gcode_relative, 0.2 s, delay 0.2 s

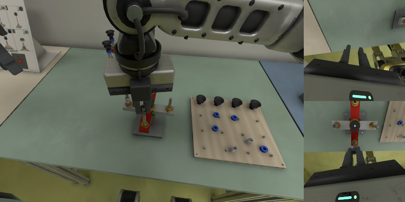R 301 52 983, 0 0 -100, 21 -98 0, 12. L 330 350 1051, 0 0 -100, -38 -93 0, 25. Base. Camera 115 10 1243, 62 7 -78, 12 -99 0

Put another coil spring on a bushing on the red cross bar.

T1 G91 G1 X0.0 Y0.2 Z-1.0 A0.0 B0.0 C0.0 S0.4
